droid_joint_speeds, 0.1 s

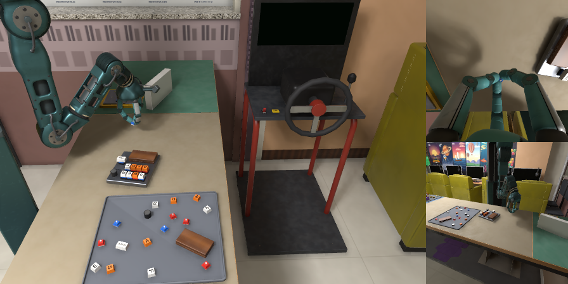R joints 4 -9 145 17 -100 160, 331 14 876, 0 -1 -100, -91 -41 1, 4, tips 0 -4 151, 12 7 151, -12 7 152. Torso joints 650. Base. Camera -61 -949 1495, 50 64 -58, 79 -62 1

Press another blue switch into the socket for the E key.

[-1.17, 0.00, -0.03, -0.13, 0.05, 0.15, 1.00, 0.000, 0.000, 0.000, 0.000, 0.000, 0.000, 0.000, 0.000, 0.000, 0.000, 0.000, 0.000, 0.00]
